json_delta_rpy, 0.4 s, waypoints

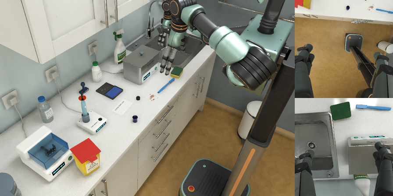R 657 -237 252, 0 0 -100, 0 100 0, 126, tips 0 -75 146, 12 74 147, -12 74 147. L 300 362 552, 6 -7 -100, 2 -100 7, 126, tips 0 75 145, 12 -74 147, -12 -74 147. Camera -75 1165 1142, 39 -63 -67, -84 -55 4

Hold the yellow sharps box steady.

{"right": {"position": {"x": 0.0, "y": 0.1, "z": 0.0}}, "left": {"position": {"x": 128.2, "y": 7.0, "z": -41.1}, "rotation": {"roll": -19.6, "pitch": -11.2, "yaw": 12.0}}}
